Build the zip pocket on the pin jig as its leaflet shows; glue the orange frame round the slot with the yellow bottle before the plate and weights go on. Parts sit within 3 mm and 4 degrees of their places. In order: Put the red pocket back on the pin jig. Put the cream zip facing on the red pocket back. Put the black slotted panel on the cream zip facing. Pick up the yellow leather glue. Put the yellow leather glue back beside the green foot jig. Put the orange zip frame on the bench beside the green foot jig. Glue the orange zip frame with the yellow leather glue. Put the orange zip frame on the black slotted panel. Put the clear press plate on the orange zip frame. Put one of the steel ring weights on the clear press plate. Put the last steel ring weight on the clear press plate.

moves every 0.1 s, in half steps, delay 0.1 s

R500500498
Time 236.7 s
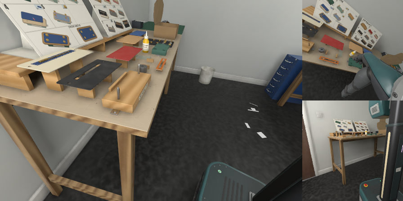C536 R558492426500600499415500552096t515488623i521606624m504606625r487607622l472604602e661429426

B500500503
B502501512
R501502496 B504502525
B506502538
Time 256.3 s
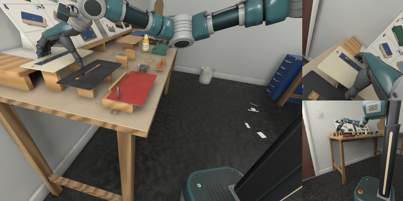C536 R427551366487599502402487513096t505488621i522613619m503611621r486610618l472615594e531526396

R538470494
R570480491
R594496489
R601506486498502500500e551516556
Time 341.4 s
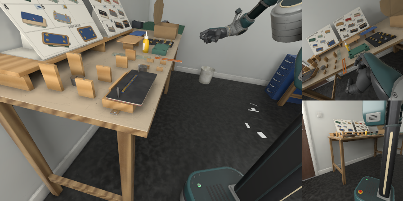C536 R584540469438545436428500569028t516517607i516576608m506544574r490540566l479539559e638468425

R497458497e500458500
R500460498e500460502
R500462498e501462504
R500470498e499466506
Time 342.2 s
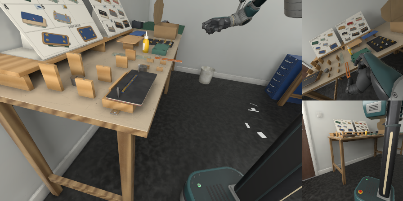C536 R583528469438545436428500569028t516517607i516576608m506544574r490540566l479539559e638454426

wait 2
Ri500501500
Rt501496505i499509503m500501506r500500502
Rt502482512i500526506m498515526r499501514l501499507
Rt501466510i503539503m497550540r496527543l498509532
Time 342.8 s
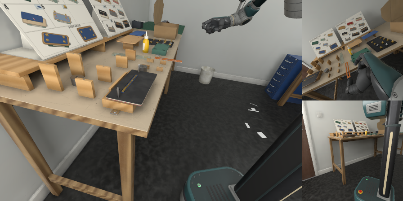C536 R583528469438545436428500569033t516515610i516581610m506544578r490540567l479539560e638454425

Rt499455497i505542495m498572530r494567544l494545545
Rt496464489i505528493m500567509r496588520l489581521
Rt498480489m501539495r500566496l490574495
Ri501504498m500519493r503531489l496540482
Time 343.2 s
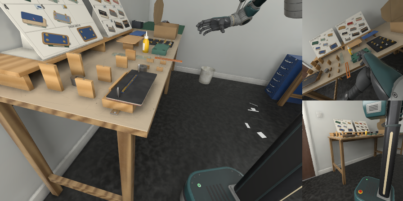C536 R583528469438545436428500569096t515467611i520627608m504618613r485614613l470599604e638454425

Rt500498497m500509496l501511489
R496502499t500504503i500497502m500499502r501498503l504495505
R480504504t500511508i500491508m500491509r500490508l504491508
R460510513t500512509i500489510m500488510r500488510
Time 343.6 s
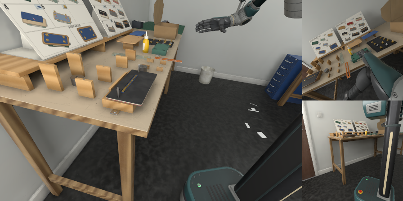C536 R583528469438545436428500569096t515466609i521628608m504627610r488628607l470618591e638454425

R434516525t500511507i500489509m500488509r500487509l501490507
R415520531i500488508m500487508r500488508l500491506
R403522536t500504502i500486508m500487506r500487507l499490506
R403522534t500503502i500487507m500487504r500488504l500490505
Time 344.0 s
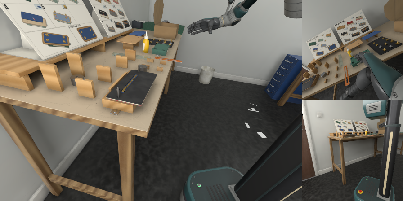C536 R569531475438545435428500569096t515479618i521614620m504612623r488612619l473602603e632457430

R403522534t500505503i500486504m500488502r500488502l500490505
R403522534t500508505i500488502m500489501r500489500l500489503
R403524536t500508504i500490500m500488500r500488500l500495502
R403524534t500511503i500489500m500489500r500488500l500496500
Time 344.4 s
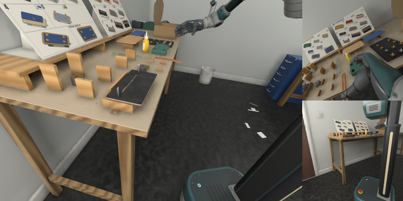C536 R549535482438545435428501569095t515486622i521596626m504596626r488597622l473588609e620465438

R403524534t500511502i500489500m500489500r500489500
R403524532t500511501i500495500m500495500r500495500
R403524532t500512500i500496500m500496500r500497500
R404526530t500512500
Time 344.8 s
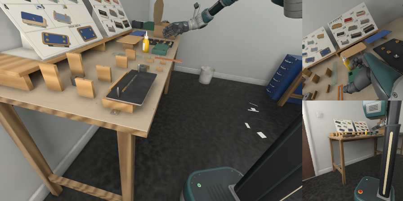C536 R528540490439545435428501569071t515499625i521586626m504585625r488585622l473586609e606475443

R406530529t500501500i500499500
R411530526502502500500t500504501i500496500m500498500r500499500
R427526514t500502500i500499500m500499500
R451520503
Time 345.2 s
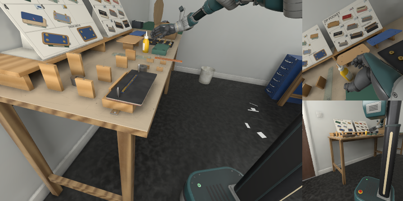C536 R510546496438545436428501569062t515506625i521582626m504583626r488584622l473586609e587490443

R477510499m500501500
Ri501500500m500500499
Rt500506500i500497500m500498500
Rt500502500i500501500m500501500
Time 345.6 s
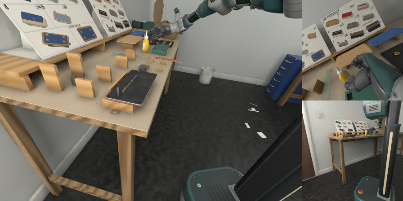C536 R505549496438545436428501570059t515509625i521583626m504583625r488584622l473586609e580496442

Ri500501500m500501500
hold
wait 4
R503498495
hold
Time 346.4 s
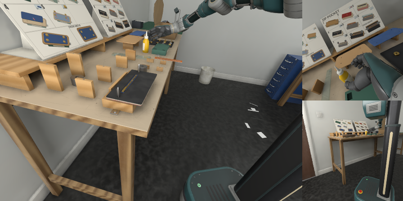C536 R505548496438545436428500570057t515511625i521583626m504584625r488584622l473586609e580495442

hold
hold
R493510485
R484520473
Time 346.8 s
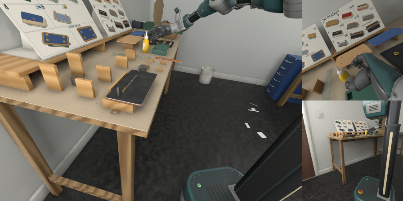C536 R505548496438545436428500570057t515511625i521583626m504584625r488584622l473586609e581495442

R473528463500498502500
R469530460
R469528462
R477520470
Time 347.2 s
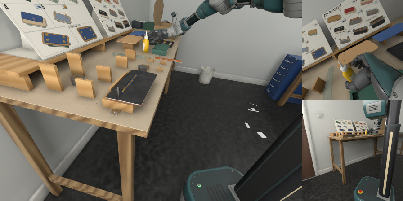C536 R499554489438545436428500569057t515511625i521583626m504584625r488584622l473586609e581494442

R488510482
hold
hold
hold
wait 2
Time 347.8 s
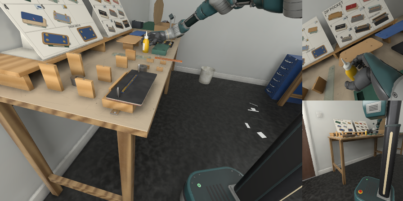C536 R497556486438545436428500569057t515511625i521583626m504584625r488584622l473586609e581494442

R502502500
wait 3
Rt500502500i500498500m500497500r500497500l500496500
Rt500504500i500495500m500495500r500495500l500494500
Rt500504500r500495500l500494500
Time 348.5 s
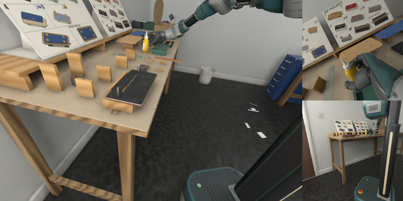C536 R497556487438545436428500569057t515511625i521583626m504583625r488584622l473585609e580494442

Rt500504500i500495500m500495500r500495500l500494500
Rt500504500i500495500m500495500r500495500l500494500
Rt500504500i500494500m500495500r500495500l500494500
Rt500504500i500494500m500495500r500495500l500494500
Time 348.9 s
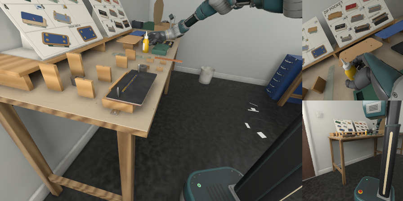C536 R497556487438545436428500569045t515516625i521576626m504577625r488577622l473577609e580494442

Rt500504500i500494500m500495500r500495500l500494500
Rt500505500i500494500m500495500r500495500l500495500
Rt500500499i500498500m500495500r500495500l500495500
Rt500504499i500497499m500499500r500494500l500498500
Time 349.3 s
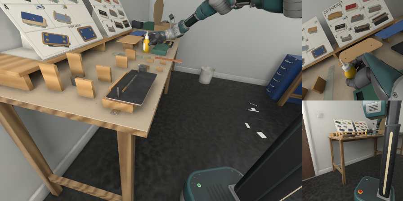C536 R497556487438545436428500569036t515519625i521570626m504571625r488571622l472569609e580494442

Rt501510498i500495498
Rt501517497i500493498m500499499
Rm500498499
Ri499492499m500496499r500497499l500499500
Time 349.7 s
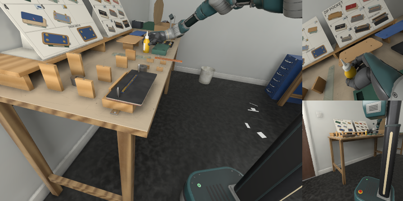C536 R497556487438545436428500569035t516520624i521569625m504571625r488567622l472567609e580494442

hold
Ri499491498
hold
hold
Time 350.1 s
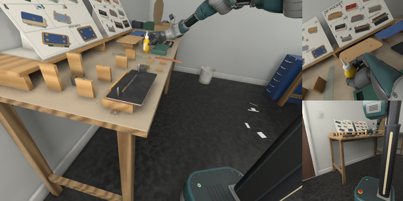C536 R497556487438545436428500569034t516521624i521569626m504570625r488566622l472566609e580494442

R502480498
R500462492502500502500
R497450466508498510500
R492454438516492519500
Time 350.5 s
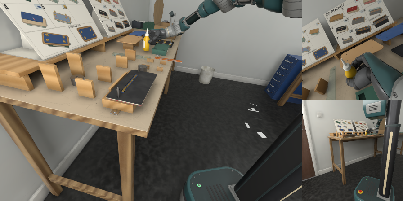C536 R497552486438545436428498569034t516521624i521569625m504570625r487566622l472566609e584492443

R491464430525488529500
R492476438533486536500
R491484443535486539500t499515497i500492498
R491486441537486539500
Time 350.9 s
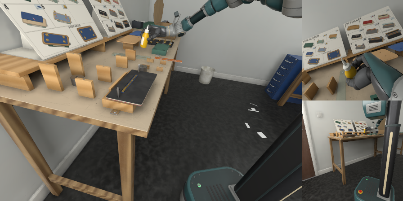C536 R495545473433544440426470560034t516521624i521569625m504570625r487566622l472566609e593487444

R492488438539486538500e502512502
R492488438541486536500e500512502
R492488438541488536500e496510501
R492488434543488536500e490508502
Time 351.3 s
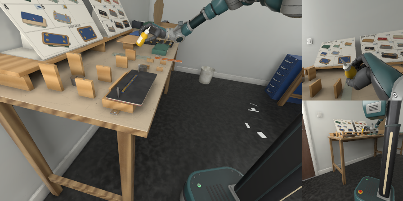C536 R493542461427541445434437541034t515521624i521569625m504570625r487566622l472566609e594489444

R491490432542488534500e490508500
R491490432544488533500
R491492430544490533500
R490492428544490531500
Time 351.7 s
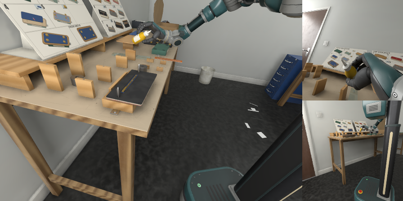C536 R490540447421539452450414512034t515521624i521569625m504570625r487566622l472566609e593490444

R490492426546492531500
R489490425548492530500
R491490422549494528500
R490492420549494526500
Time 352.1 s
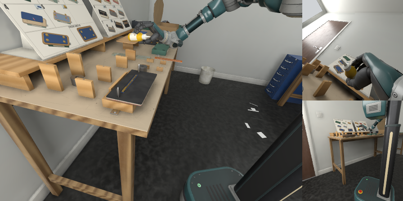C536 R488538433415536461469407480034t515521624i521569625m504570625r487566622l472566609e591490444

R490492418549494526500
R489494414550496524500
R489492412550498522500
R488492408552500521500e508502500
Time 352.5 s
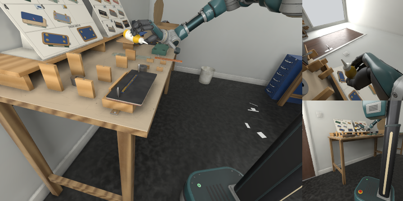C536 R485537416410534471486416448034t515521624i521569625m504570625r487566622l472566609e592490444

R487494405551500519500e504504501
R486492399553502519500e498504500
R485494395553504517500e491504498
R484494391552506515500e481508496
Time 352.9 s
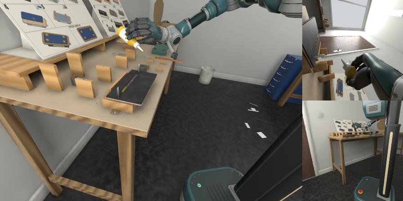C536 R482535396406530484494440420034t515521624i521569625m504570625r487566622l472566609e593490444

R487496403543506511500e474508495
R490498416534506507500e468506495
R492500426530506506500
R492500426530506506500
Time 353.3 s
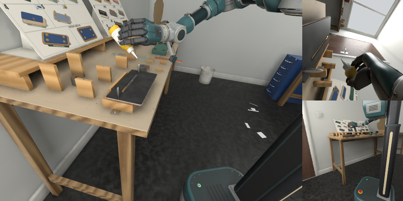C536 R478534378404527497493465407034t515521624i521569625m504570625r487566622l472566609e587492444

R492500428528506504500
R490500428524508505500
R491502430524508505500
R487504421525510503500e409494469
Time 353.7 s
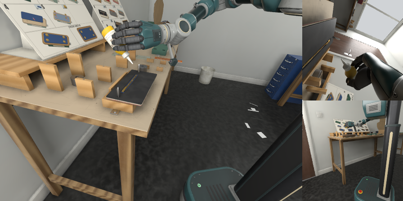C536 R476534363403524507489482402034t515521624i521569625m504570625r487566622l472566609e576492441

R483508403527516502500e373488446
R486518401527516502500e366486431
R492526426523514501500
R497520458513508501500
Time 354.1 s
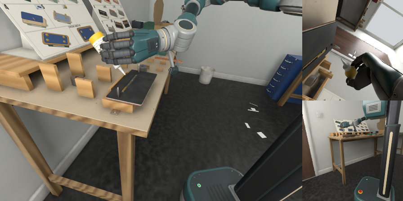C536 R473537345404520520479500402034t515521624i521569625m504570625r487566622l472566609e553491431

R500512484t499514497m500496498
hold
R502500500500500500500
hold
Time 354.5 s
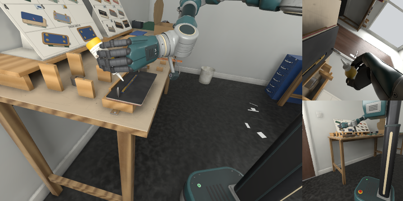C536 R473539342405519523477503403034t515520624i521569625m504570625r487566622l472566609e545491425

hold
R502510498
R502522498
R502538498
R502544498
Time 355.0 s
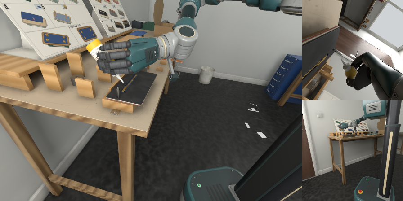C536 R472541342405519523477504403034t515520624i521569625m504570625r487566622l472566609e544492425

R502542498
R502532500
R504520509
R509510521
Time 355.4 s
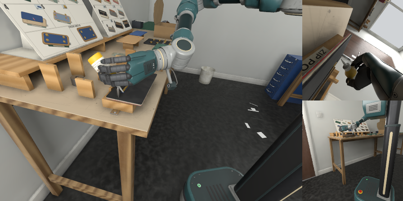C536 R472549342405519523477504403034t515520624i521569625m504570625r487566622l472566609e542495423

R510502528
R511502532
R509502533
R510500535
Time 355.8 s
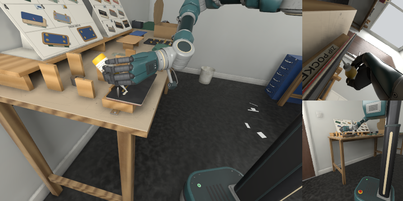C536 R474550348405519523477504403034t515521624i521569625m504570625r487566622l472566609e547496426

R511500532
R511500532
R511500532
R510500535
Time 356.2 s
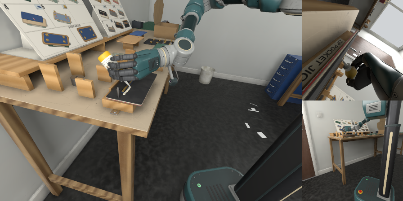C536 R476550355405519523477503403034t515521624i521569625m504570625r487566622l472566609e554495431

R510502535
R509502533
R511502532
R511500532
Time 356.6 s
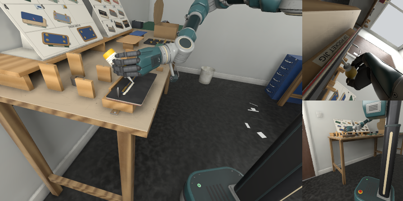C536 R477550362405519523477503403034t515521624i521569625m504570625r487566622l472566609e561494436

R511500532
R509500533m500497499r500496499
R509502533
R510502535
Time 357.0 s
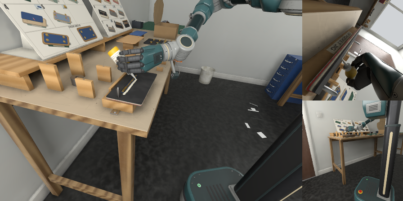C536 R479550369405519523477503403034t515521624i521569625m504570625r487566622l472566609e569494439

R510502535
R509500533
R503500530
R495502526
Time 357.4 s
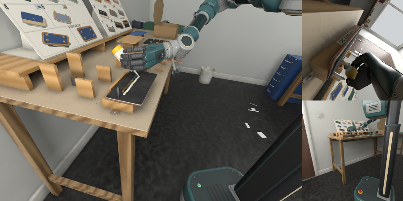C536 R481550377405519523477503403034t515521624i521569625m504570625r487566622l472566609e576493441

R484502518
R475500508
R475498489
R484500473
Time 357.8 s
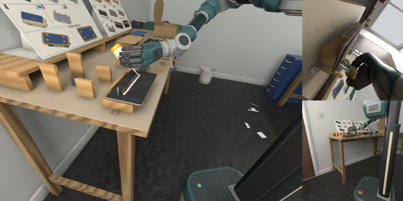C536 R478550381405519523477503403034t515521624i521569625m504570625r487566622l472566609e577493441

R490500465
R492500465
R494500462
R494500462
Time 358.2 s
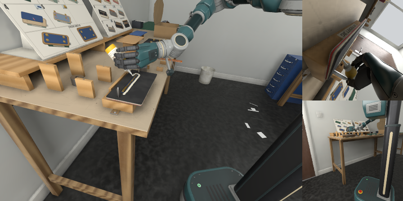C536 R475550375405519523477503403034t515520624i521569625m504570625r487566622l472566609e571494440

R494500462
R494500462
R494500462
R492500465
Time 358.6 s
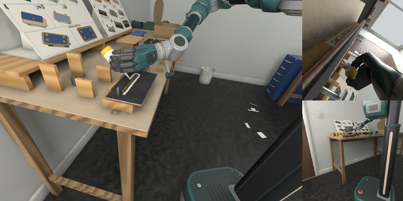C536 R473550368405519523477503403034t515520624i521569625m504570625r487566622l472566609e564495437

R492500465
R494500464
R494500464
R494500462
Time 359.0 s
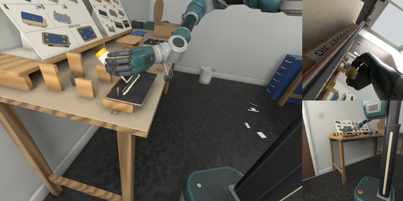C536 R471550361405519524477503403034t515520624i521569625m504570625r487566622l472566609e557495433

R492500463
R494500464
R494500464
R494500464
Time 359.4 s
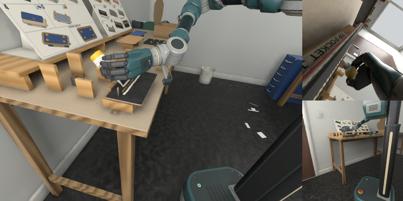C536 R469550353405519523477503403034t515520624i521569625m504570625r487566622l472566609e551496429

R494500462
R494500464
R503500469
R513500477
